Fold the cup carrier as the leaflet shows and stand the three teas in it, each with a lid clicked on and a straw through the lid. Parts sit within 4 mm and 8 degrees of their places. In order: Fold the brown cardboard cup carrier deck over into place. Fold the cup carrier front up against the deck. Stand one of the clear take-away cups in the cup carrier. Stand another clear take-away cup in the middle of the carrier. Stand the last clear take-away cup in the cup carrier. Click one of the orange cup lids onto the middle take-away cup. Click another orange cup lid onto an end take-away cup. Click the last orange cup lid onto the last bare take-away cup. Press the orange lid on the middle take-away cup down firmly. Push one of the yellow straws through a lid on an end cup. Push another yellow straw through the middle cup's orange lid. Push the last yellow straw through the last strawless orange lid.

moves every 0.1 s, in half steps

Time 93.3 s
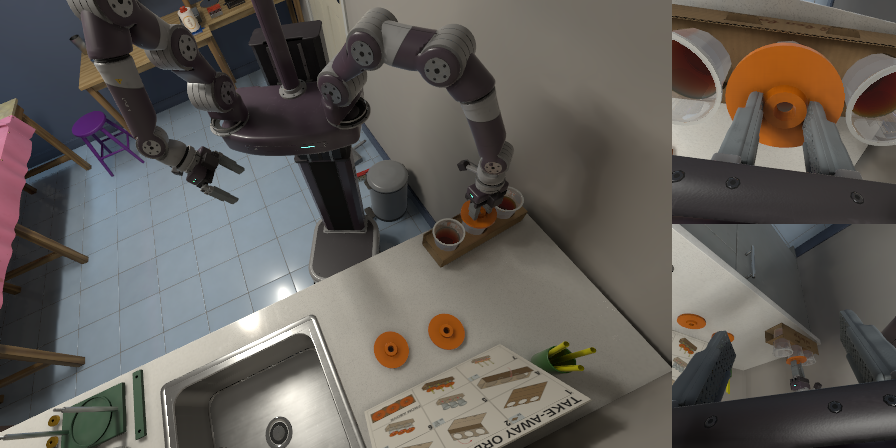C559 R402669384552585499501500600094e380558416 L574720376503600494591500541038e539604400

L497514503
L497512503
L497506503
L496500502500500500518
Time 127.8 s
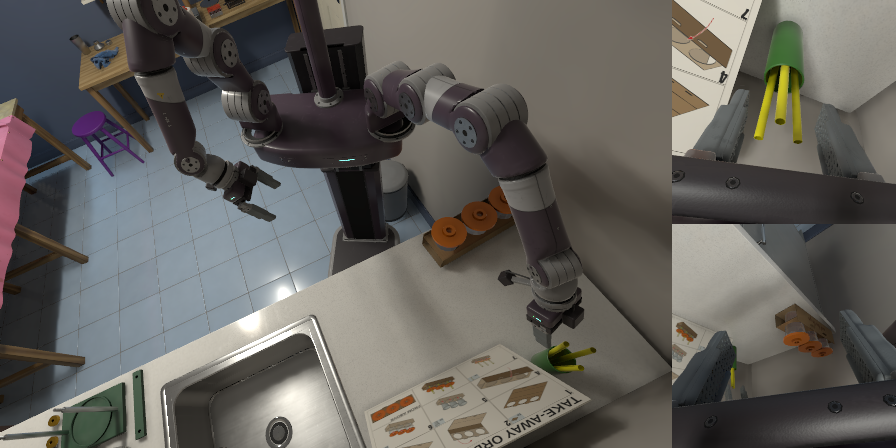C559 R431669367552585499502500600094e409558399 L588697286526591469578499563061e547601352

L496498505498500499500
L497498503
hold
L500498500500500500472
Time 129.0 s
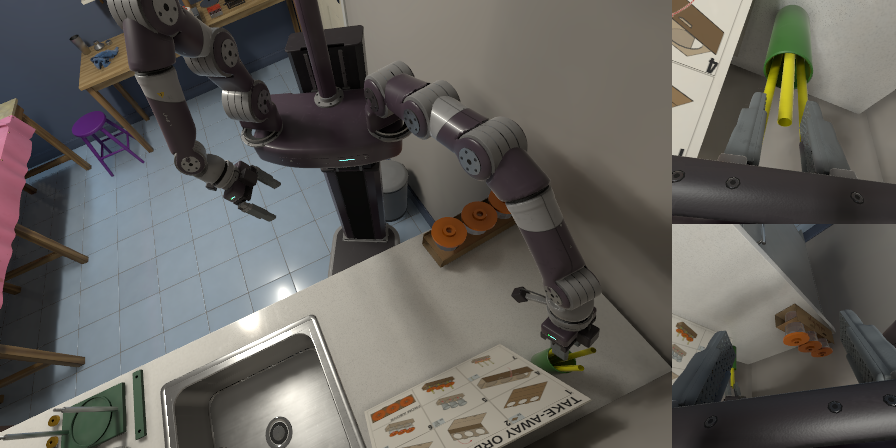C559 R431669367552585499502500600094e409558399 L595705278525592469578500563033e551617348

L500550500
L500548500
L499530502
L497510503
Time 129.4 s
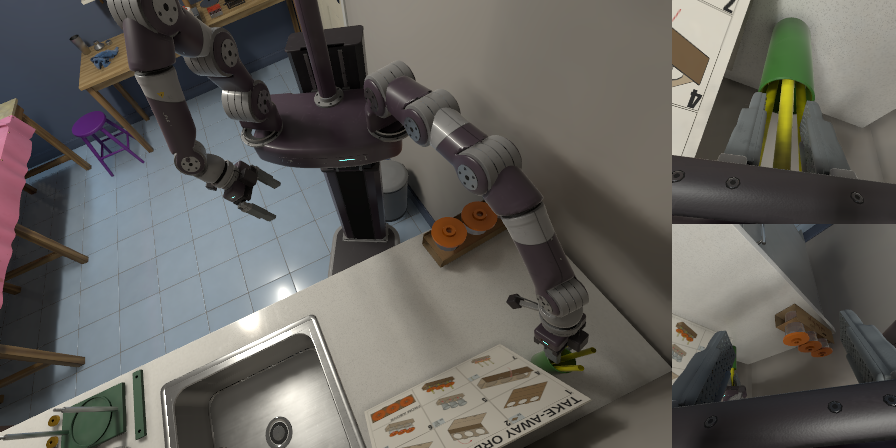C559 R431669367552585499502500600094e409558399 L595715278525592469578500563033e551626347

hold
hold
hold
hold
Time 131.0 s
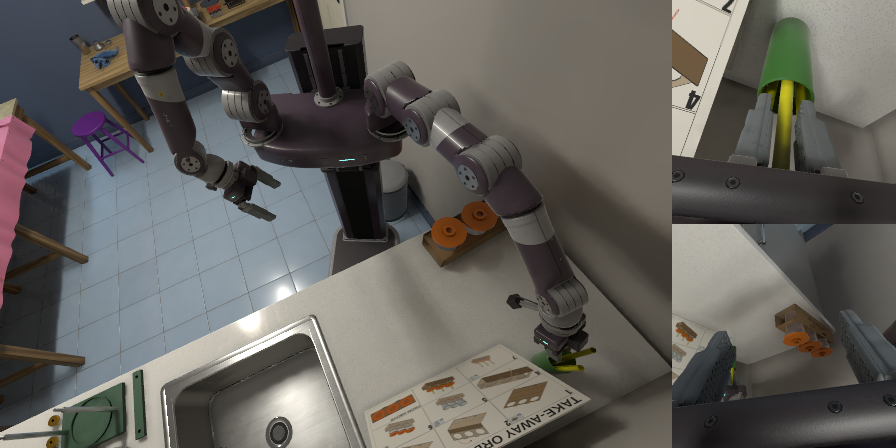C559 R431669367552585499502500600094e409558399 L595715278525592469578500563024e551626347

L497498503498500499497
hold
L497496503500500500497
L499496502
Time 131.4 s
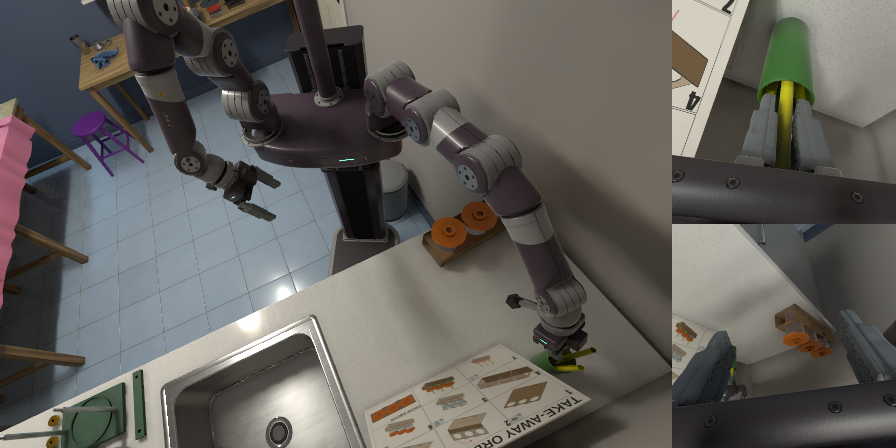C559 R431669367552585499502500600094e409558399 L595715278526592469578500563018e551625347

L500496503500500500497
hold
L497498503500500500497
hold
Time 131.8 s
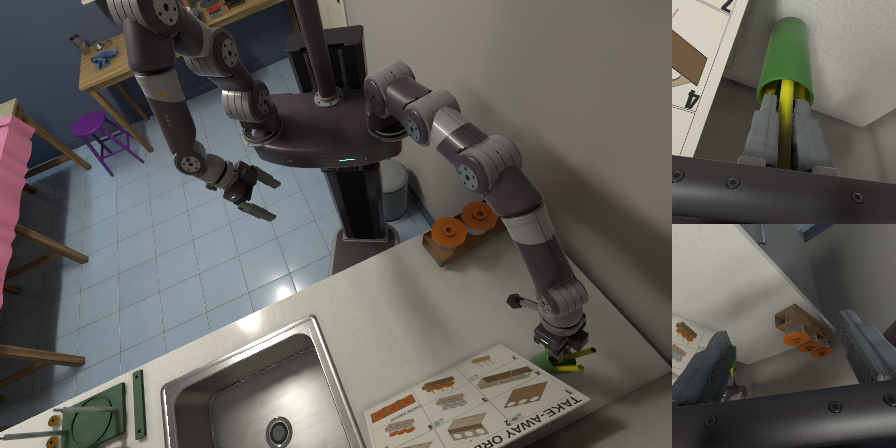C559 R431669367552585499502500600094e409558399 L595715278525592469578500563015e551626347

hold
hold
L498460506
L496424507
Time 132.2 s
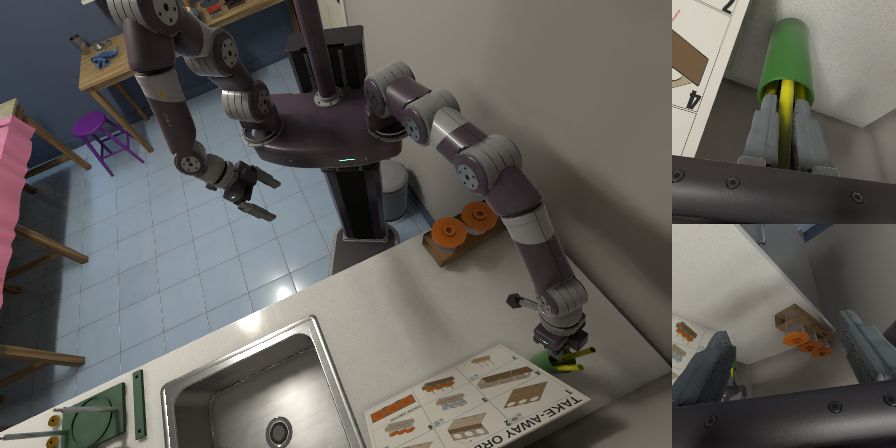C559 R431669367552585499502500600094e409558399 L595713278525592469578500563015e551623348

L495398506
L492396509
L494390510
L493394518500502503500
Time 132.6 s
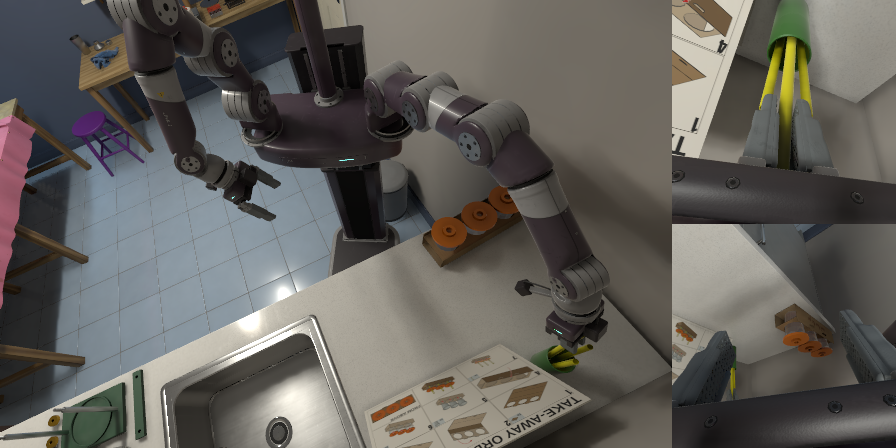C559 R431669368552585499502500600094e409558399 L594692279526591469578500563015e549606351

L488412553502510504500
L483432593503516505500
L479452622506518502500
L480468633510516498500
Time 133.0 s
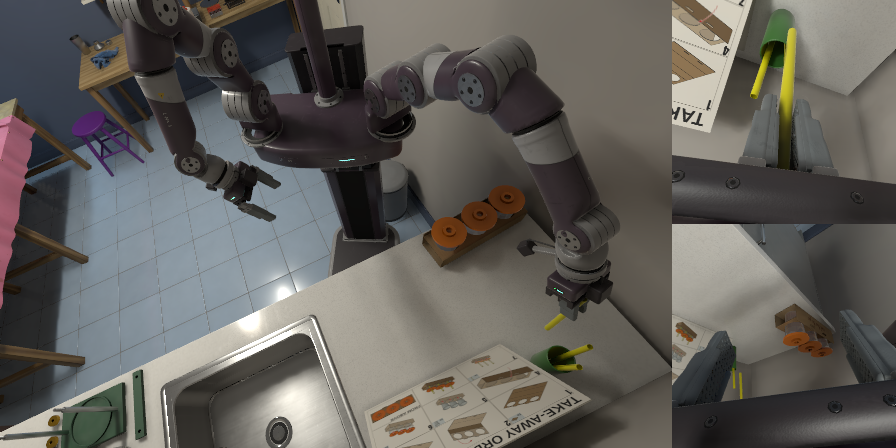C559 R431669367552585499502500600094e409558399 L591678295521592468583501555015e547585362

L479478638512514495500
L480484636512514495500
L480490636513512498500
L481492637511510499500
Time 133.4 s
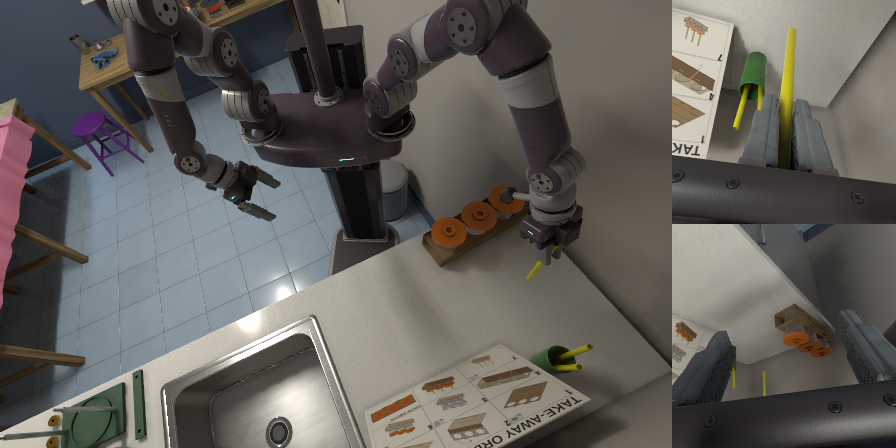C559 R431669367552585499502500600094e409558399 L587674323521594472588494547015e544571377

L483494639507508501500
L483494639505504504500
Re502500501 L483496639502500507500e494466571
L483500639499496507500e491472572
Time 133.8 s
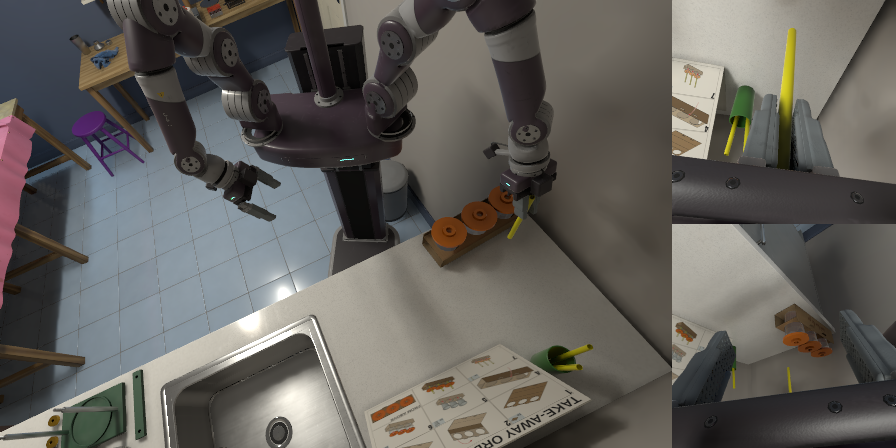C559 R431669368552585499502500600094e409558399 L583673351518595474590495543015e541563392

L487504637499490504500
L489508638499486504500
L490512637497480503500
L495518628496476502500
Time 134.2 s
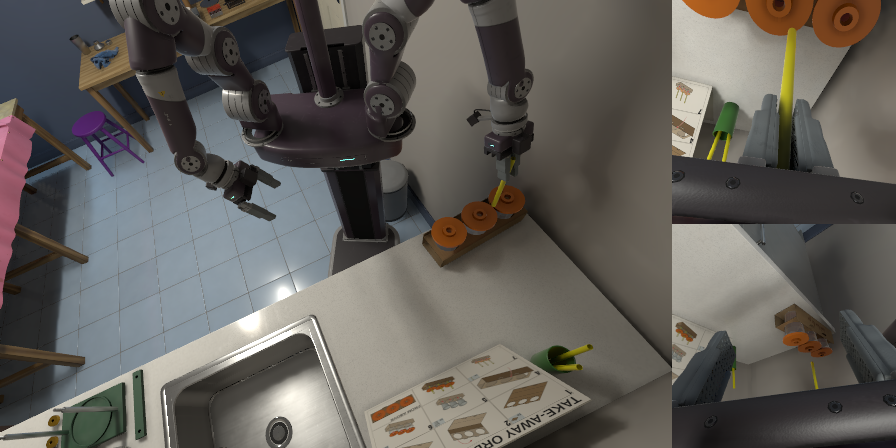C559 R431669368552585499502500600094e409559399 L581675378518594472586499552015e536561408

L502524610497476500500
L509526584500480500500
L508518546
L506508518
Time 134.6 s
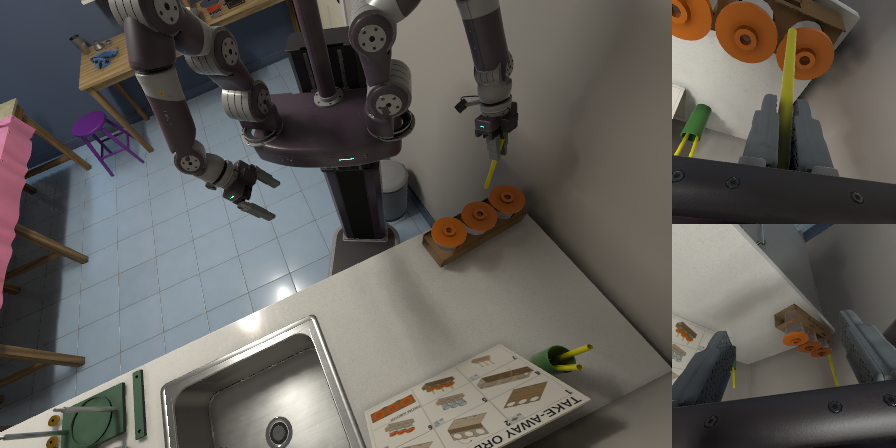C559 R430669368552585498502500600094e409559400 L581679396521594472578501562015e535565415

hold
hold
hold
hold
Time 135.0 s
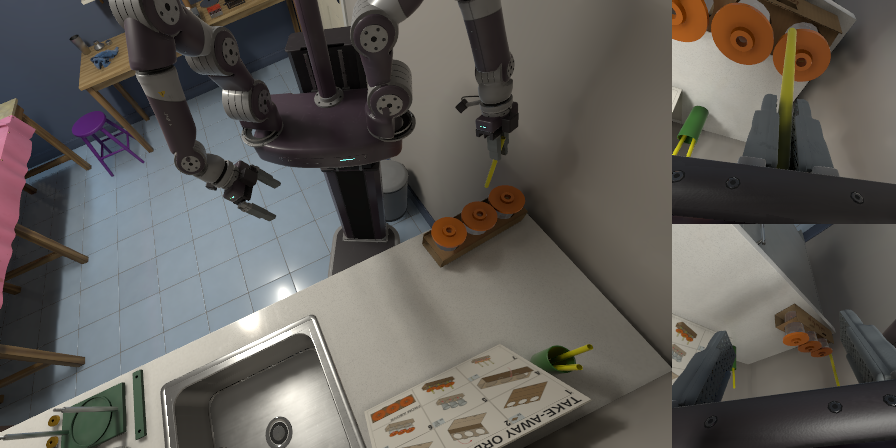C559 R431669368552585499502500600094e409559399 L582679396521594473578500563015e535565415

L523500488500498500500
L548502475
L556506472
L551508475
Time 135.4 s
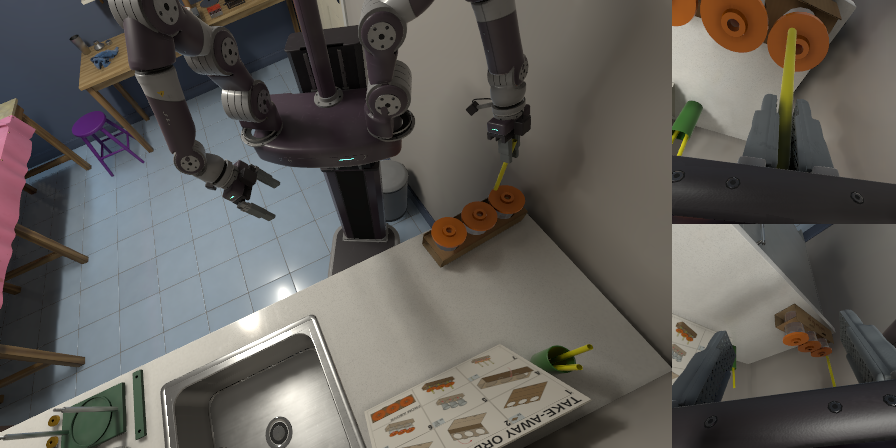C559 R430669368553585498502500600094e409559399 L589680393521594474577500563015e542566413

L542508479
L534506485
L518502492
hold
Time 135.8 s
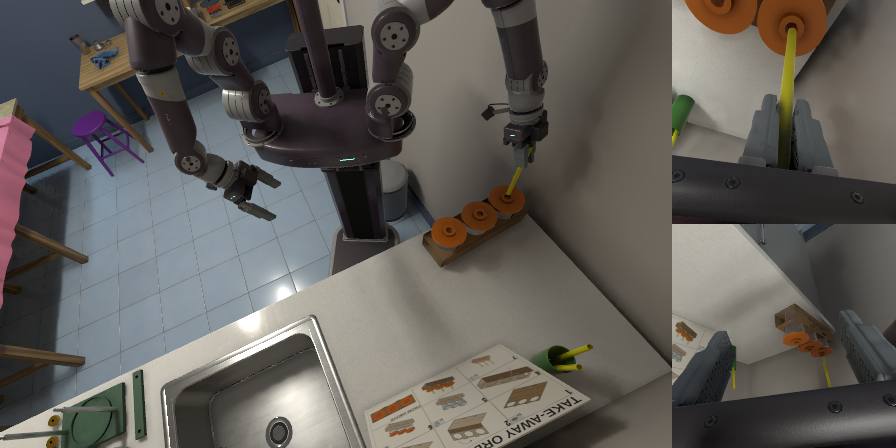C559 R431669368552585498502500600094e409559400 L597682389521594474577500563015e549568411

hold
L499498502
L500500500
L500508500
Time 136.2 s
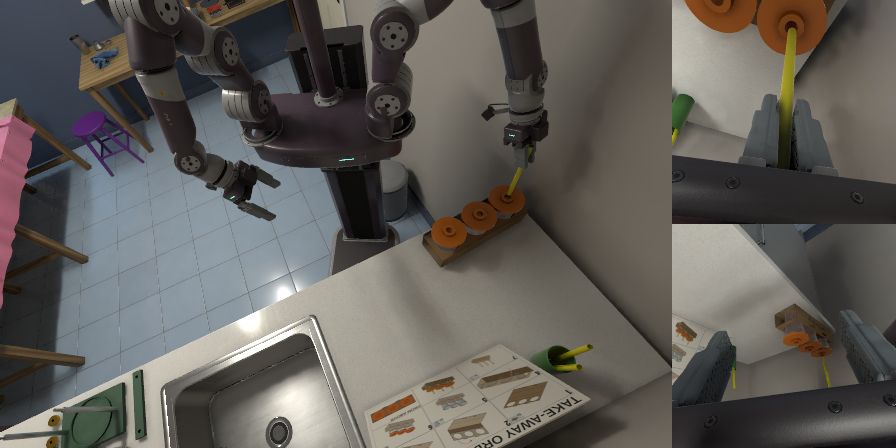C559 R431669368552585498502500600094e409559400 L597682389522594474577500563015e549569411

L498518499
L498524499
L500522500e514518499
L499514502e510512501
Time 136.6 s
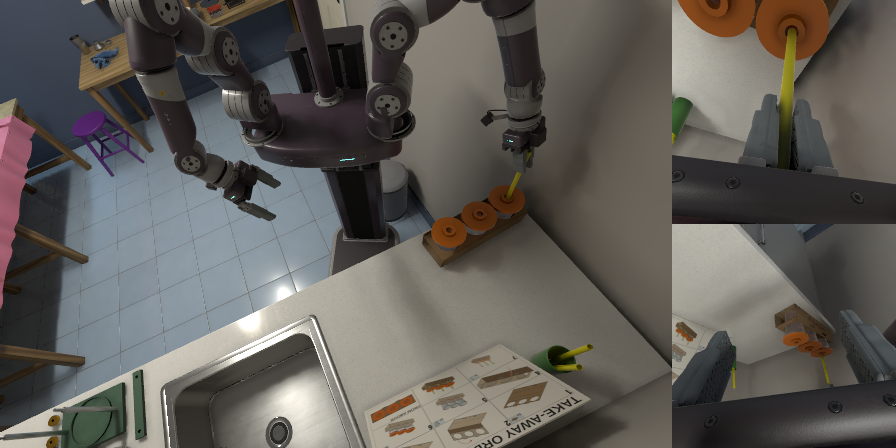C559 R431669368552585498502500600094e409559399 L597687389521594474578500563015e551572410

Le504504501
hold
hold
hold
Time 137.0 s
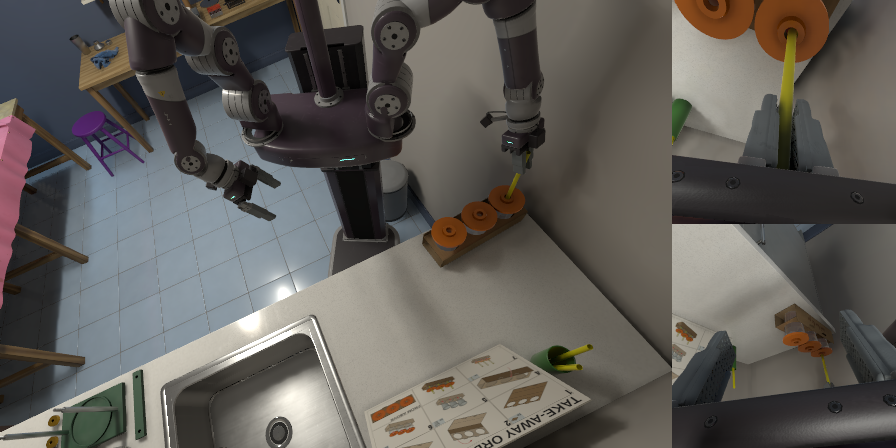C559 R431669368552585498502500600094e409559399 L597687389522594474578500563015e551572410

hold
L498498499
hold
hold
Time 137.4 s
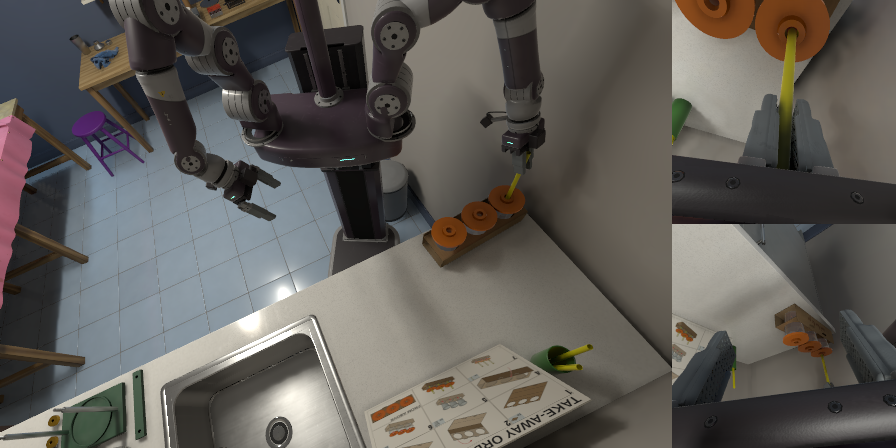C559 R431669368552585498502500600094e409559399 L597687388522594474577500563015e551572410

hold
L500526500
L500554500
L499568502
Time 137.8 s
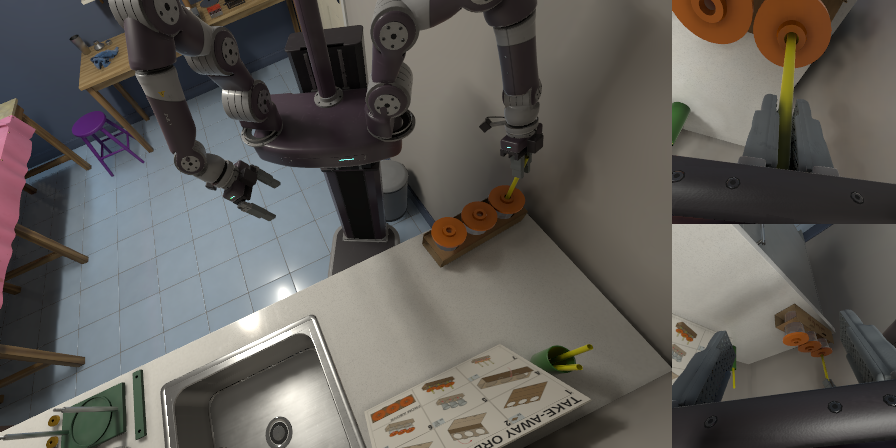C559 R430669368552585498502500600094e409559399 L597693388521594474578500563015e553577409

L499570502
L497572503
L497568503
L497554503
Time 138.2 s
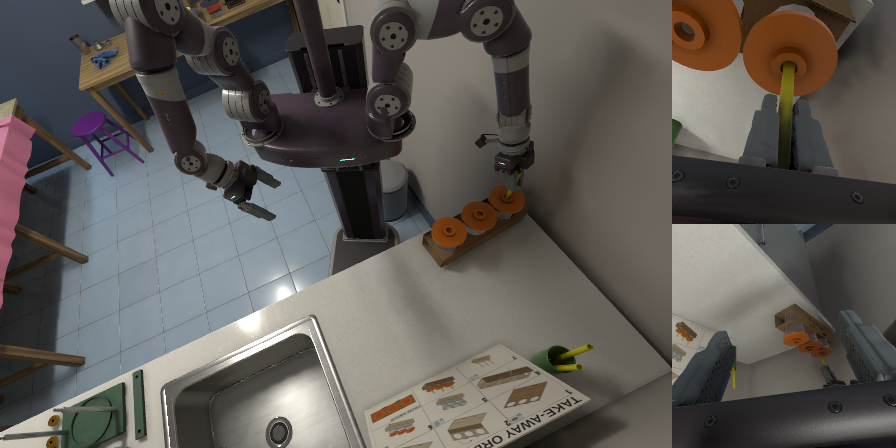C559 R431669368552585498502500600094e409559400 L597708388521594473578500563015e556591409

L499540502
L499528502
L497520500
L497510500
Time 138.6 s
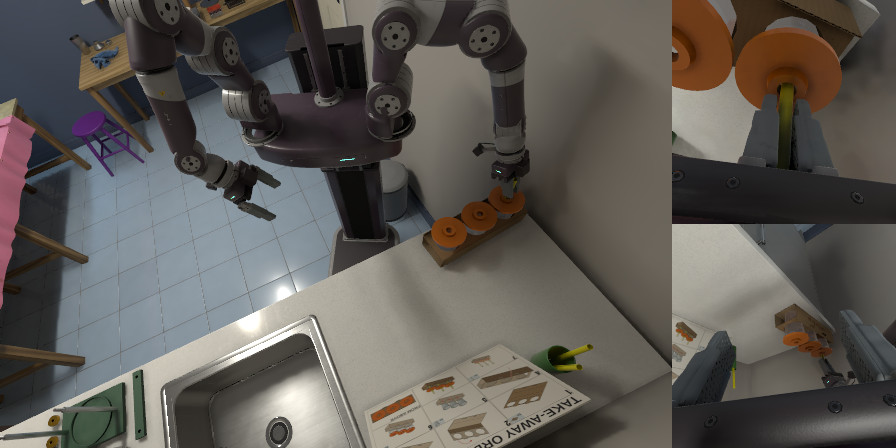C559 R431669368552585498502500600094e409559399 L597715388521594473578500563015e557598409

L499502502498500499515
L499498502
hold
hold
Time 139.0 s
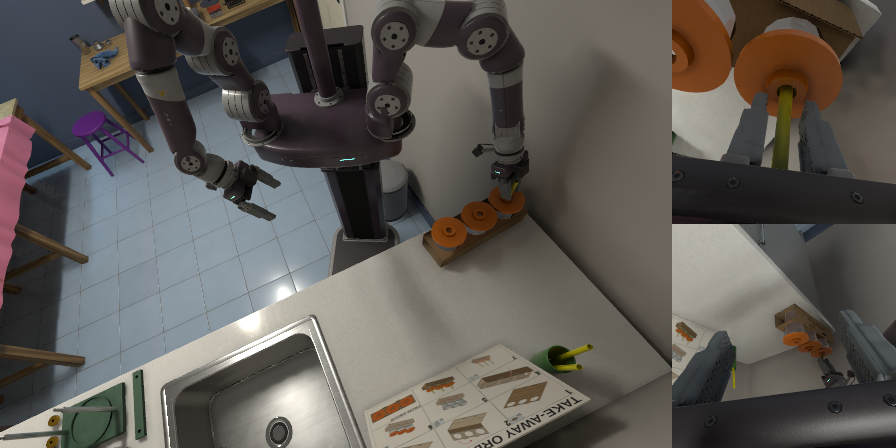C559 R431669368552585498502500600094e409559399 L597716388522594473578500563030e556599409

hold
hold
hold
hold
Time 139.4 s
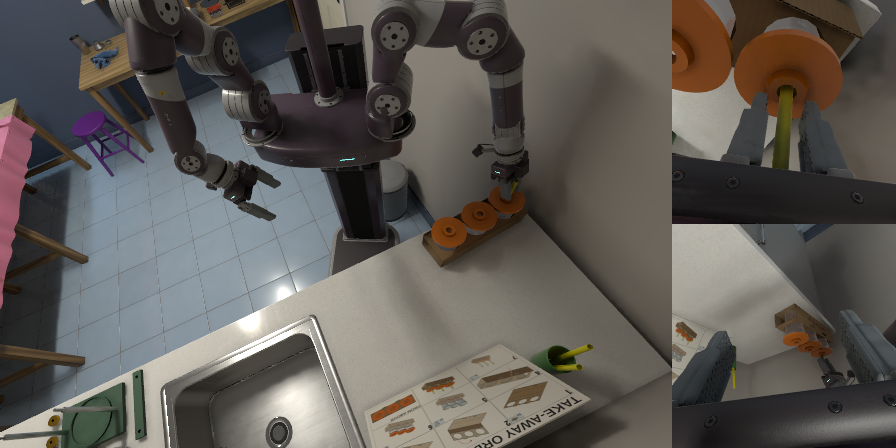C559 R431669368552585498502500600094e409559399 L597716388522594473578500563030e556599409

hold
L499462502
Re502500501 L498426499e498428499
L500404494503500500500
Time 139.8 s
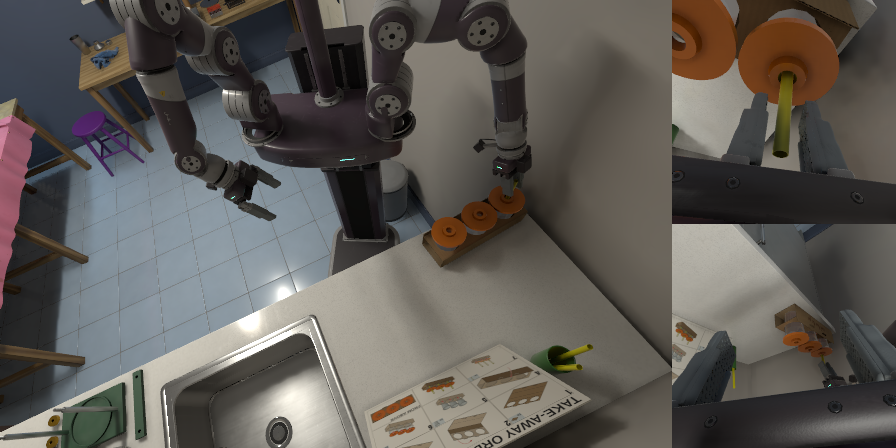C559 R431669368552585498502500600094e409559400 L597708388522594473577500563030e555592409

L499406483504502501530
L499422446508508499500
L498444411513514498500
L498470416511514496500
